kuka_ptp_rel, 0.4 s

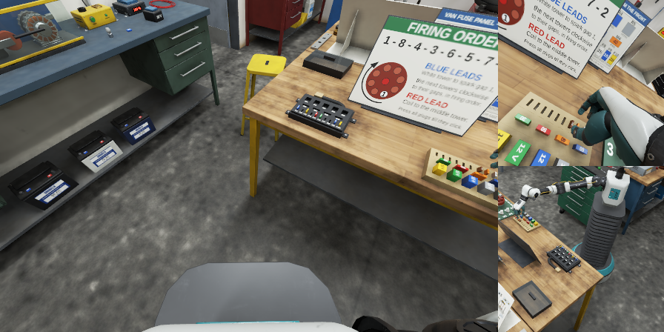R joints 33 66 58 58 -66 8, 441 -741 77, 6 12 -99, 81 -59 -2, 14, tips 15 27 124, 15 67 126, 7 44 74, -10 40 66, -21 39 59. Torso joints 301. Base. Camera 101 -8 531, 59 0 -81, -1 -100 0

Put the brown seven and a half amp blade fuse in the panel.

PTP_REL {A1 -3.18, A2 -0.43, A3 4.79, A4 -6.18, A5 0.35, A6 3.49}
GRIP(13.5)
